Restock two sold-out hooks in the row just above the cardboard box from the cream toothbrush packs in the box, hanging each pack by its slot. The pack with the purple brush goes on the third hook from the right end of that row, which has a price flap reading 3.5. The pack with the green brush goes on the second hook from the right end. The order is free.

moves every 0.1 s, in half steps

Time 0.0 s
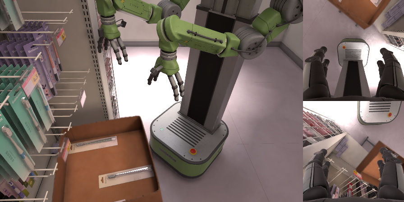C543 R456619456500600500574500432126t518426647i518574647m482574647r482426647e520582490 L516632412500600500426500568126t518574647i518426647m482426647r482574647e591584422

R502498501 L502500501
R503500495500502500500 L505498498
R505502487499508502500 L514498496
R508504473498516503500e497506498 L526500490
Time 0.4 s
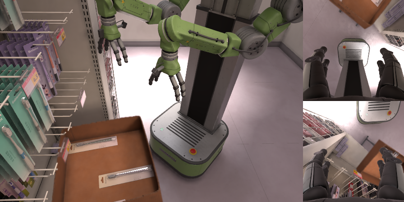C543 R456619454499600500570500429126t518426647i518574647m482574647r482426647e520583489 L518632411500600500426500568126t518574647i518426647m482426647r482574647e592584422

R510508457498522503500e495504497 L539500483
R513510443498528503500e494504494 L552500477
R517512436497534505500e492506493 L561500472
R517512434496536507500 L567500471
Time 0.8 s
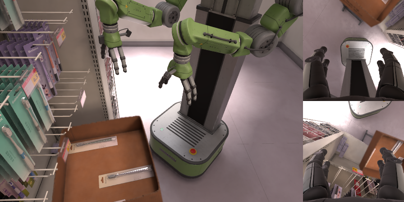C543 R459622441496600499553502415126t518426647i518574647m482574647r482426647e518584488 L530632406500600500426500568126t518574647i518426647m482426647r482574647e601583425

R517514434495536504500 L567500471
R516512435495534504500 L563500473
R514510442495532504500 L554500477
R511508456496526503500e494508490 L541500484e522500522
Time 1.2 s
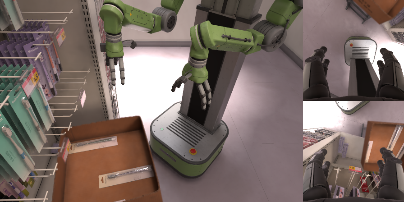C543 R462625428492600498530501405126t518426647i518574647m482574647r482426647e515588484 L543632400500600501426499568126t518574647i518426647m482426647r482574647e611581431

R508506470496516503500 L527500488e513506514
R504502484497508501500 L515500494
hold
L502498501
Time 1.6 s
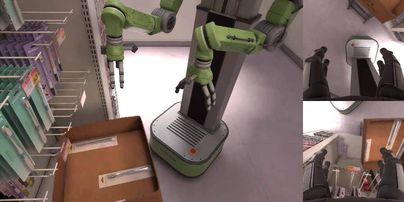C543 R463625424491600498525500403126t518426647i518574647m482574647r482426647e514588482 L545632399500600500426500568126t518574647i518426647m482426647r482574647e613582433

hold
hold
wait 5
R503500490t500503500i500497500m500497500r500503500
R507504476t500509500i500491500m500491500r500509500
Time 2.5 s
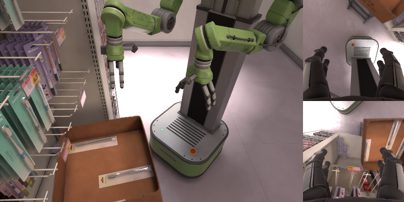C543 R463625424491600498525500403126t518426647i518574647m482574647r482426647e514589482 L545632399500600500426500568126t518574647i518426647m482426647r482574647e613582433

R510508457501500498500t500512500i500488500m500488500r500512500
R515510437t500510500i500489500m500489500r500511500
R517514420501500498500t500507500i500489500m500489500r500511500
R520516411499500497500t500506500i500489500m500489500r500511500
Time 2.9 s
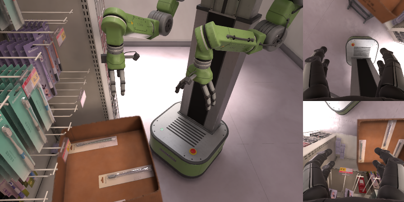C543 R466628410493600499525501403103t518440647i518559647m482559647r482441647e509589473 L545632399500600500426500568126t518574647i518426647m482426647r482574647e613582433

R521516409499500497500t500505500i500489500m500489500r500511500
R520516408499500497500t500506500i500489500m500489500r500511500
R521516406497500496500t500507500i500489500m500489500r500511500 L502500501
R522516407497500496500t500508500i500489500m500489500r500511500
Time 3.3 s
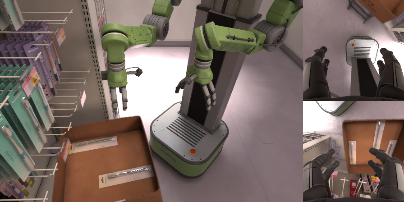C543 R470632390495600500524501403082t518447647i518546647m482546647r482454647e505587458 L545632399500600500426500568126t518574647i518426647m482426647r482574647e613582433

R522516407499500497500t500509500i500489500m500489500r500511500
R520516408499500497500t500509500i500488500m500488500r500512500
R520516408497502496500t500509500i500488500m500488500r500512500
R521516409497500496500t500508500i500487500m500487500r500513500
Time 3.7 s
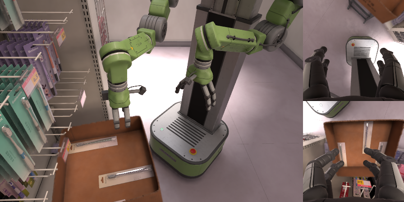C543 R474636372497600501524502403061t518457647i518534647m482534647r482466647e502581441 L545632399500600500426500568126t518574647i518426647m482426647r482574647e613582433

R519514417497500496500t500511500i500488500m500488500r500512500
R515512428t500512499i500494499m500494499r500506499
R510508450t500513499i500495499m500495499r500505499
R508504470t500506499
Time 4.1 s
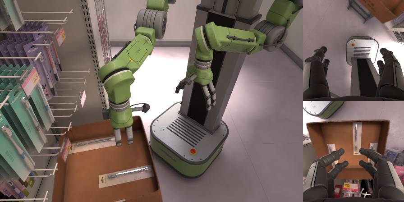C543 R478639354499600501524501403034t518472646i518522646m482522646r482478646e501570427 L545632399500600500426500568126t518574647i518426647m482426647r482574647e613582433

R502500488498500499500i500492498m500492498r500508498
Rt500501500i500499500m500499500r500501500
Rt500504501
hold
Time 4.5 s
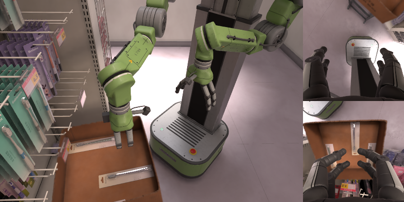C543 R478639352499600501524501403027t518475646i518518646m482518646r482482646e501568425 L545632399500600500426500568126t518574647i518426647m482426647r482574647e613582433

Rt500504501
Rt500503499i500496499m500496499r500504499
Rt500501499i500501500m500501500r500499500
hold
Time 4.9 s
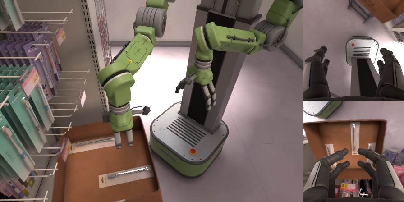C543 R478639352499600501524501403022t518480646i518518646m482518646r482482646e501568425 L545632399500600500426500568126t518574647i518426647m482426647r482574647e613582433

R501500503i500502501m500502501r500498501e498496499 Le498502499
R501504503e498498499 L501504503
R501514503e498512499 L499514502e498516499
R501526503e498528499 L499526502e498528499
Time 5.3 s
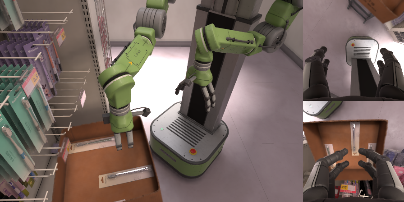C543 R478642352499600501524501403024t518480646i518520647m482520647r482480647e501569425 L545634399500600500426500568126t518574647i518426647m482426647r482574647e613583433

R501536503e498538499 L501536503e500538500
R500542500e498542499 L501544503e500546500
R501550503e498546499 L501552503e500550500
R501554503e498544499 L501556503e500550500
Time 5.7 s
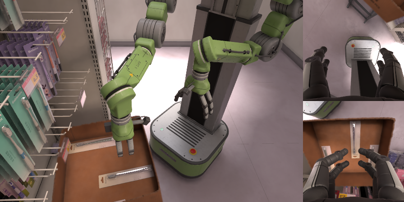C543 R478653352500600501524501403024t518480646i518520647m482520647r482480647e501578425 L546645399500600500426500568126t518574647i518426647m482426647r482574647e613593433

R499548502e498542499 L499548502e500546500
R499544502e498544499 L500546500e498546499
R499542502e500546500 L502544501e500546500
R501542503e500544500 L501540503e500544500
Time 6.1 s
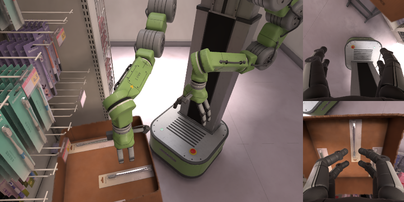C543 R478663352499600500524501403024t518480646i518520647m482520647r482480647e500588425 L545655399500600500426500568126t518574647i518426647m482426647r482574647e613603433

R502540501e498542499 L501542503e500542500
R501542503e498542499 L499542502e498544499
R499540502e498542499 L499540502e498544499
R501544503e498542499 L499542502e500544500
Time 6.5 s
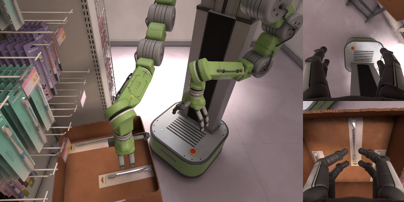C543 R478672352499600501524501403024t518480646i518520647m482520647r482480647e500598425 L545665399500600500426500568126t518574647i518426647m482426647r482574647e613613433

R501540503e500542500 L502542501e500542500
R501540503e500542500 L502540501e500542500
R499542502e498542499 L501542503e500544500
R499544502e498542499 L499544502e500544500
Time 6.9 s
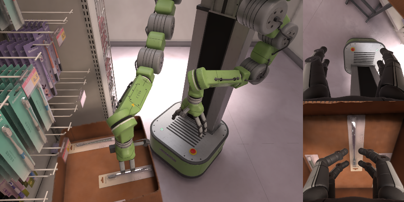C543 R478682352499600501524501403024t518480646i518520647m482520647r482480647e500607425 L545674399500600500426500568126t518574647i518426647m482426647r482574647e613622433

R501540503e500542500 L499542502e498544499
R502534501e500540500 L501536503e498540499
R502526501e499542502 L501526503e498536499
R499514502e499528502 L500516500e498524499
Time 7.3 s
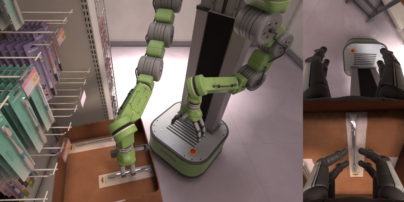C543 R478689352499600501524501403024t518480646i518520647m482520647r482480647e501616425 L545682399500600500426500568126t518574647i518426647m482426647r482574647e613631433

hold
hold
L501500503
hold
hold
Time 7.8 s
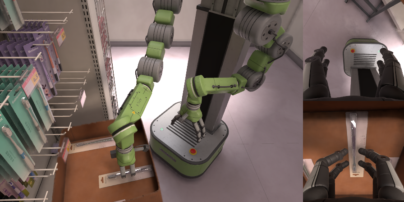C543 R478689352499600501524501403024t518480646i518520647m482520647r482480647e501618425 L545682399500600500426500568126t518574647i518426647m482426647r482574647e613632433

R502502501
R502504501
R502508501498500499500
R501510498
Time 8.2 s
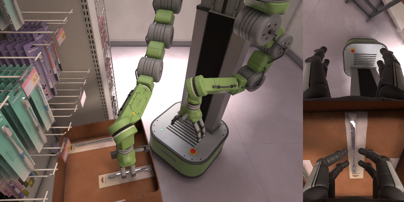C543 R479691352500600500524500403024t518480646i518520647m482520647r482480647e501618425 L545682399500600500426500568126t518574647i518426647m482426647r482574647e613632433

R501510498
R501508498
R500510500
R502510501
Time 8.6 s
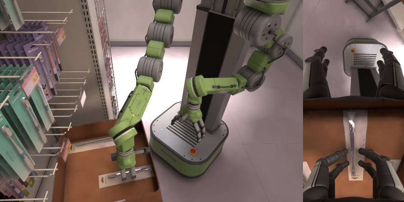C543 R479693351500600500524500403024t518480646i518520647m482520647r482480647e500617424 L545682399500600500426500568126t518574647i518426647m482426647r482574647e613632433

R502510501
R501508503
R499508502
R499510502
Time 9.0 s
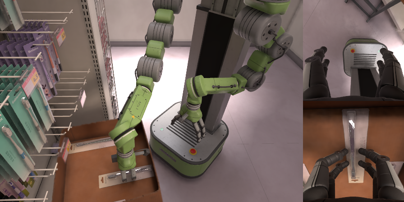C543 R479696351500600500524500403024t518480646i518520647m482520647r482480647e500616423 L545682399500600500426500568126t518574647i518426647m482426647r482574647e613632433

R499510502
R501510503
R502508501
R501498503
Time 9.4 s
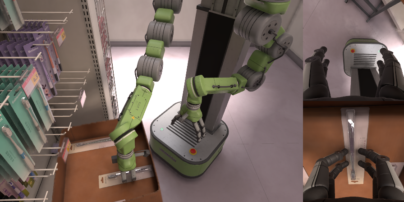C543 R479697351500600500524500403023t518480646i518519646m482519647r482479647e500615422 L546682399500600500426500568126t518574647i518426647m482426647r482574647e613632433

Ri500501500m500501500
hold
hold
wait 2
Rt500504501i500495500m500495500r500505500
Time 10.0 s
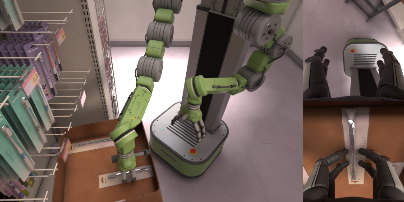C543 R479697351500600500524500403024t518480646i518520646m482520647r482480647e500616423 L545682399500600500426500568126t518574647i518426647m482426647r482574647e613632433

hold
Rt500504500m500495500r500505500
Rt500506500i500495500m500495500r500505500
Ri500495500m500495500r500505500
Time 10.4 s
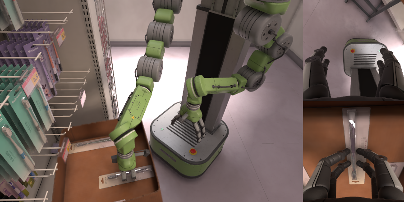C543 R479697351500600500524500403013t518486647i518514647m482514647r482485647e500616423 L545682399500600500426500568126t518574647i518426647m482426647r482574647e613632433

Rt500505500i500495500m500495500r500506500
Rt500502499i500497499m500496499r500504499
Rt500506497i500492496m500491496r500509496
Rt500509496i500487494m500486494r500513494
Rt500510496i500487494m500486494r500514494
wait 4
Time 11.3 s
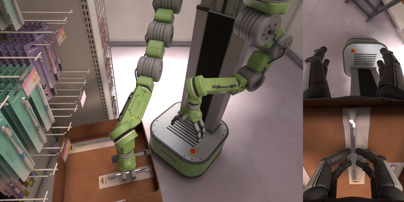C543 R479697351500600500524500403010t518487647i518513646m482513647r482487647e500616423 L545682399500600500426500568126t518574647i518426647m482426647r482574647e613632433

R497490501
R491480500
R485462503
R477444508500502500500
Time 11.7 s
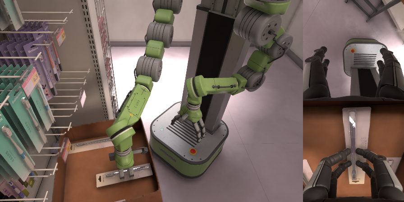C543 R476691351500600500524500403010t518487647i518513646m482513647r482487647e499616424 L545682399500600500426500568126t518574647i518426647m482426647r482574647e613632433

R474424513
R474410518499502502500
R474402522501502503500
R475404527501504503500
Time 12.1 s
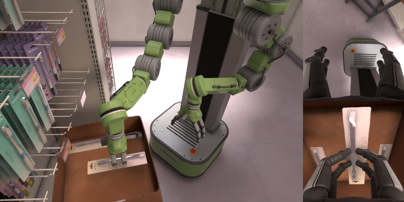C543 R470671355498600499522499402010t518487647i518513646m482513647r482487647e498617427 L545682399500600500426500568126t518574647i518426647m482426647r482574647e613632433

R478416538501504503500
R481436554
R483458575501502503500
R488478592503502504500
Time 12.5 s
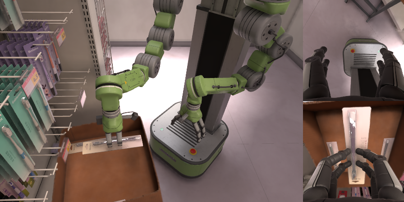C543 R466659368496600498520499402010t518487647i518513646m482513647r482487647e497619435 L545682399500600500426500568126t518574647i518426647m482426647r482574647e613632433

R489490602503504502500
R491494605502504501500
R490496607501502503500
R490496607503502504500
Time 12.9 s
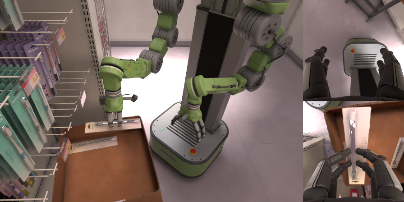C543 R464658390494600497518498402010t518487647i518513646m482513647r482487647e501625452 L545682399500600500426500568126t518574647i518426647m482426647r482574647e613632433

R491496610
R490498607503502502500
R493504602502502505500
R496514597501502510500
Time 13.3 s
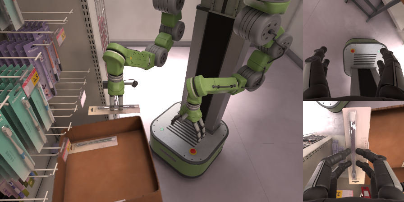C543 R462658413490599497517499401010t518487647i518513646m482513647r482487647e507627470 L545682399500600500426500568126t518574647i518426647m482426647r482574647e613632433

R499528584499498518500
R502542570499496527500
R498550552498496533500
R495552534495496534500
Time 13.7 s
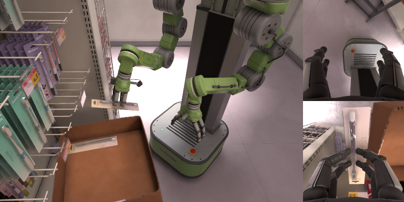C543 R462665425473596494519500402010t518487647i518513646m482513647r482487647e517639486 L545682399500600500426500568126t518574647i518426647m482426647r482574647e613632433

R487548515494496536500
R478544502493498537500
R471542495493500537500
R466540490493500537500
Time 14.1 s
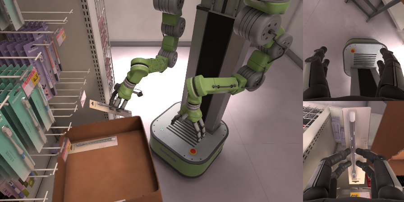C543 R455676426446583489521500402010t518487647i518513646m482513647r482487647e524646497 L545682399500600500426500568126t518574647i518426647m482426647r482574647e613632433

R466536488490500538500
R464532487490500538500
R463526484492500535500
R466518483494500531500
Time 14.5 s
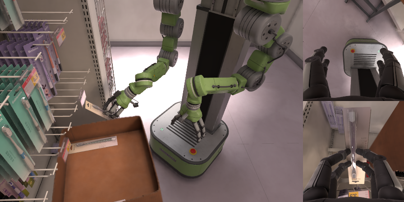C543 R447682423426566484520499402010t518487647i518513646m482513647r482487647e526648502 L545682399500600500426500568126t518574647i518426647m482426647r482574647e613632433

R473510487496498523500
R483506490497498514500
R491502495498500508500
hold
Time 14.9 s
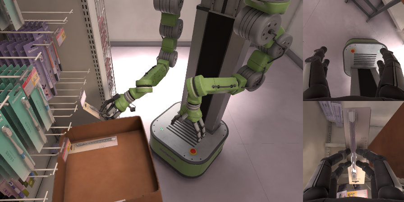C543 R443683421420558483521499402010t518487647i518513646m482513647r482487647e525649502 L545682399500600500426500568126t518574647i518426647m482426647r482574647e613632433

hold
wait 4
R496492500
R489484499
R483478497
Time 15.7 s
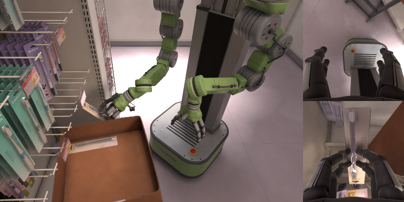C543 R443682421420558483521500402010t518487647i518513646m482513647r482487647e525649501 L545682399500600500426500568126t518574647i518426647m482426647r482574647e613632433

R481474496
R481472496
R482474495502500501500
R484480496
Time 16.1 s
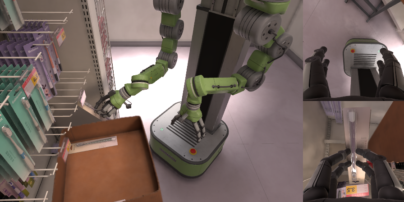C543 R438676420420558483521500402010t518487647i518513646m482513647r482487647e524649498 L545682399500600500426500568126t518574647i518426647m482426647r482574647e613632433

R485490498
R488498500
R493504501499500502500
R493506501
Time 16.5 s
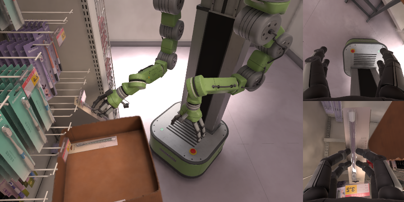C543 R435675420420558483521500402010t518487647i518513646m482513647r482487647e524649496 L545682399500600500426500568126t518574647i518426647m482426647r482574647e613632433

R491506500
R489506499t500509496i500489496m500486494
R487510499499500502500
R487512499500500504500
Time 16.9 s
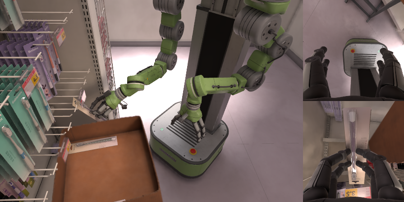C543 R433677419420557483521500402010t518487647i518513646m482513647r482487647e523649495 L545682399500600500426500568126t518574647i518426647m482426647r482574647e613632433

R487512499500500504500
R487510499497500505500
R488506500497500505500
R493502501
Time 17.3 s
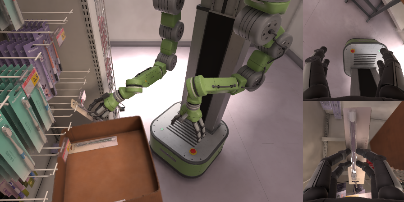C543 R430679419417554482521500402010t518487646i518513646m482513647r482487647e523650495 L545682399500600500426500568126t518574647i518426647m482426647r482574647e613632433

hold
R502500501
hold
R500500500501500503500
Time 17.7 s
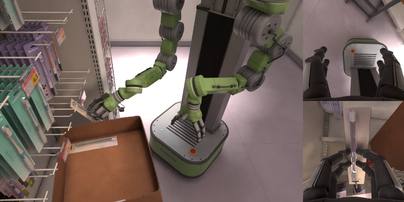C543 R430680419417553482521500402010t518487646i518513646m482513647r482487647e523650495 L545682399500600500426500568126t518574647i518426647m482426647r482574647e613632433

R491502500499500506500
R482508499498500512500
R469512499495500520500
R459516495494500527500
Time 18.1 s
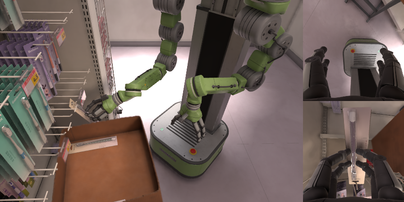C543 R425681419413545481521500402010t518487646i518513646m482513647r482487647e523650494 L545682399500600500426500568126t518574647i518426647m482426647r482574647e613632433

R455518495495500529500
R456516493495498529500
R463512496496498523500
R477508496497500517500
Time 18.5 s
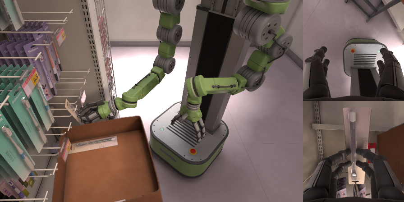C543 R416684417406528480521501402010t518487646i518513646m482513647r482487647e520652490 L545682399500600500426500568126t518574647i518426647m482426647r482574647e613632433

R489504499498500508500
hold
hold
hold
R502498501t500504498i500494498m500493497r500507497
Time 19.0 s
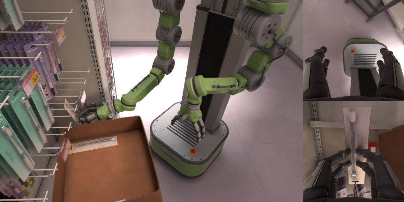C543 R414685417405523479521501402010t518487646i518513646m482513647r482487647e519652489 L545682399500600500426500568126t518574647i518426647m482426647r482574647e613632433

R503498502t501500500i500499500m500499500r500501500
R510496503t500499500i500501500m500501500r500499500
R519494504t500499500i500502500m500502500r500498500
R531486506502500497500t500498500i500502500m500502500r500498500
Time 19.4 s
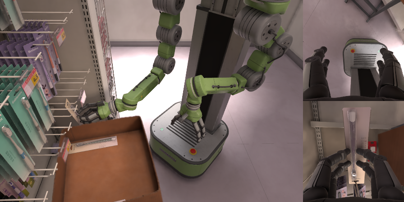C543 R416684418405523479521501402013t519485647i518515647m482515647r482485647e520652490 L545682399500600500426500568126t518574647i518426647m482426647r482574647e613632433

R538474510502500492500t500497500i500503500m500503500r500497500
R544462511503500483500t500492500i500508500m500508500r500492500
R546452512504502477500t500487500i500513500m500513500r500487500
R547442510505502471500t500484500i500517500m500517500r500483500
